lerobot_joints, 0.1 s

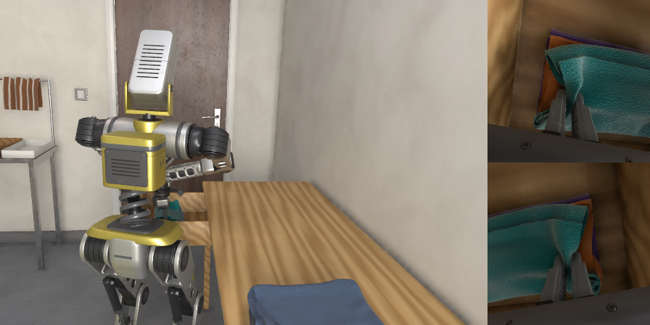R joints 65 -2 -106 84 -121 78 -15, 343 67 704, 12 -7 -99, -94 -34 -9, 9. L joints 67 20 -92 55 86 -67 -36, 527 133 704, -5 -13 -99, -94 -33 9, 9. Torso joints 375. Base. Camera -1101 -529 1363, 96 17 -24, 19 -98 5
{"right_j1.pos": 65.2, "right_j2.pos": -2.0, "right_j3.pos": -106.2, "right_j4.pos": 84.4, "right_j5.pos": -120.9, "right_j6.pos": 78.4, "right_j7.pos": -14.8, "right_grip.pos": 8, "left_j1.pos": 66.9, "left_j2.pos": 20.4, "left_j3.pos": -92.3, "left_j4.pos": 55.1, "left_j5.pos": 85.7, "left_j6.pos": -67.4, "left_j7.pos": -36.1, "left_grip.pos": 8, "t1.pos": 375.3, "forward.pos": 0.0, "left.pos": 0.0, "turn_left.pos": 0.0}

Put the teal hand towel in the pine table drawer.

{"right_j1.pos": 64.4, "right_j2.pos": -2.1, "right_j3.pos": -106.9, "right_j4.pos": 83.4, "right_j5.pos": -121.5, "right_j6.pos": 77.3, "right_j7.pos": -15.3, "right_grip.pos": 4, "left_j1.pos": 66.0, "left_j2.pos": 19.4, "left_j3.pos": -92.1, "left_j4.pos": 53.1, "left_j5.pos": 85.5, "left_j6.pos": -66.7, "left_j7.pos": -36.7, "left_grip.pos": 5, "t1.pos": 375.2, "forward.pos": 0.0, "left.pos": 0.0, "turn_left.pos": 0.0}
